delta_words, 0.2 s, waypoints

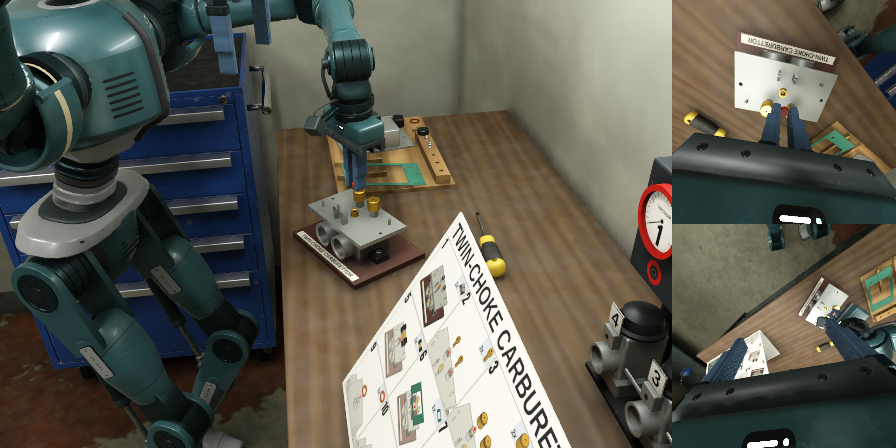R -130 263 842, 0 100 0, 26 0 96, 110. L 6 538 973, 1 100 2, -54 -1 84, 11. Base. Camera 674, -3 54 84, 100 5 0

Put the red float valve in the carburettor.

R right 0 L left 4 down 19 near 6 tipaway 0 close 3 B500500500
